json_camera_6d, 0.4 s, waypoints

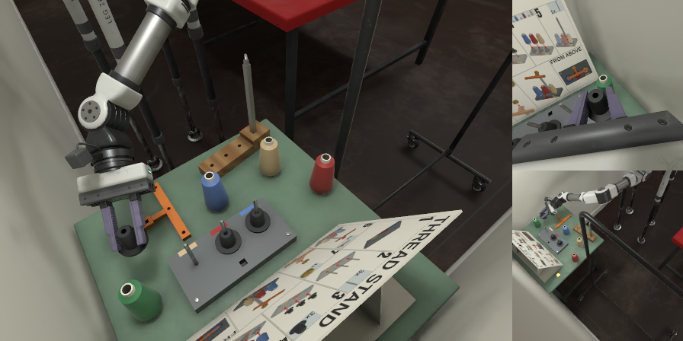R -214 117 508, 25 96 -15, -97 24 -11, 30. Base. Camera 1379, -7 -62 -79
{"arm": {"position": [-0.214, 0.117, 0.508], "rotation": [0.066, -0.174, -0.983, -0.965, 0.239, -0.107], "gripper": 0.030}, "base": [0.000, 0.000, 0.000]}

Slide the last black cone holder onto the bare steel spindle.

{"arm": {"position": [-0.145, 0.102, 0.484], "rotation": [0.124, -0.189, -0.974, -0.927, 0.329, -0.182], "gripper": 0.000}, "base": [0.000, 0.000, 0.000]}
